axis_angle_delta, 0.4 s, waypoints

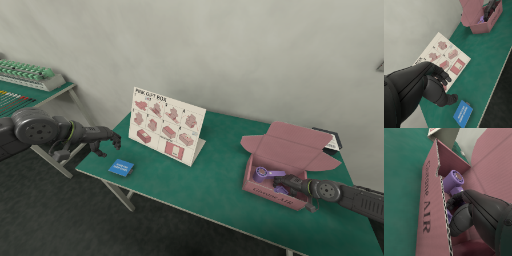R 403 -393 20, 0 0 -100, 85 53 0, 48, tips 12 8 105, 20 67 105, 5 70 105, -9 34 51, -18 33 46. L 432 274 271, 0 0 -100, -71 70 0, 31, tips 13 -18 104, 17 -61 105, 3 -61 105, -10 -62 102, -23 -63 91. Base. Camera 134 0 682, 70 0 -71, 0 -100 0

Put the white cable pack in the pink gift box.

right position: 0.0 0.0 3.0; rotation: 0.08 -0.24 0.97 0.9; gripper: 4.5; thumb: 0.0 0.3 0.0; index: 0.0 0.1 0.0; middle: 0.0 -0.2 0.0; ring: 0.0 -0.2 0.3; little: 0.0 0.0 0.2
left position: 0.0 0.0 0.0; rotation: -0.46 -0.04 -0.88 0.7; gripper: 3.1; thumb: 0.0 0.0 0.0; index: -0.1 0.0 0.0; middle: 0.0 -0.1 0.0; ring: 0.0 0.1 0.0; little: 0.0 0.0 0.0
base: 0.0 0.0 0.0
